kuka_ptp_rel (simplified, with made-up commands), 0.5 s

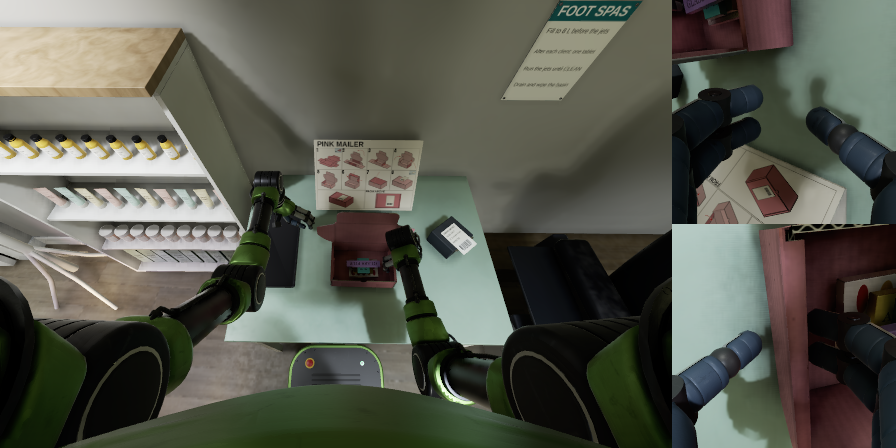R joints -5 -2 86 -28 -88 -82, 446 -214 48, 0 21 -98, 2 98 21, 28, tips 0 -23 145, 12 22 146, -12 22 146. L joints -2 24 64 2 -87 -103, 582 111 131, -17 -65 -74, 19 72 -67, 28, tips 0 23 145, 12 -22 146, -12 -22 147. Torso joints 787. Base. Head 0 60. Camera 101 0 976, 50 0 -87, 0 -100 0

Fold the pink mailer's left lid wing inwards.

R: GRIP(19.0)
R: SET_thumb({thumb_x 0.0, thumb_y 4.2, thumb_z 0.1})
R: SET_index({index_x 0.0, index_y -4.8, index_z -0.1})
R: SET_middle({middle_x 0.0, middle_y -3.5, middle_z 0.0})
L: PTP_REL {A1 -0.07, A2 0.02, A3 -0.04, A4 0.00, A5 0.02, A6 0.07}
L: GRIP(27.9)
